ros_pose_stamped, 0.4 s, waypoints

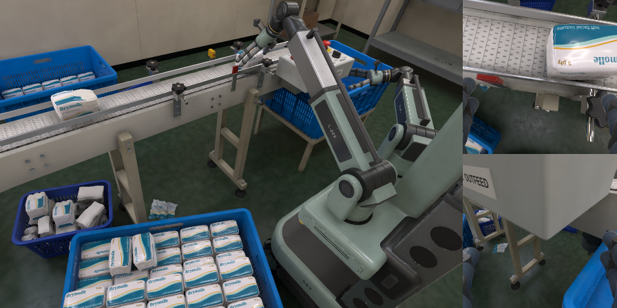R 482 -389 760, 70 66 -28, 69 -72 2, 126, tips 0 -75 146, 12 74 147, -12 74 147. L 690 80 882, 50 1 -87, 9 -100 4, 126, tips 0 75 145, 12 -75 146, -12 -74 146. Camera -90 885 1389, 52 -51 -69, -62 -78 11
right_pose: {position: {x: 0.4817, y: -0.3886, z: 0.7600}, orientation: {x: -0.740, y: -0.302, z: -0.561, w: 0.215}}
right_gripper: {position: 0.1261}
right_thumb: {thumb_x: 0.0000, thumb_y: -0.0749, thumb_z: 0.1456}
right_index: {index_x: 0.0115, index_y: 0.0736, index_z: 0.1467}
right_middle: {middle_x: -0.0115, middle_y: 0.0736, middle_z: 0.1467}
left_pose: {position: {x: 0.6901, y: 0.0796, z: 0.8818}, orientation: {x: 0.965, y: 0.048, z: 0.256, w: 0.008}}
left_gripper: {position: 0.1261}
left_thumb: {thumb_x: 0.0000, thumb_y: 0.0753, thumb_z: 0.1452}
left_index: {index_x: 0.0115, index_y: -0.0746, index_z: 0.1464}
left_middle: {middle_x: -0.0115, middle_y: -0.0745, middle_z: 0.1464}

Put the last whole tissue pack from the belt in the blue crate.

right_pose: {position: {x: 0.4819, y: -0.3878, z: 0.7599}, orientation: {x: -0.740, y: -0.302, z: -0.561, w: 0.215}}
left_pose: {position: {x: 0.7518, y: 0.0125, z: 0.8938}, orientation: {x: 0.966, y: 0.028, z: 0.255, w: 0.017}}
left_index: {index_x: 0.0115, index_y: -0.0749, index_z: 0.1460}
left_middle: {middle_x: -0.0115, middle_y: -0.0750, middle_z: 0.1464}
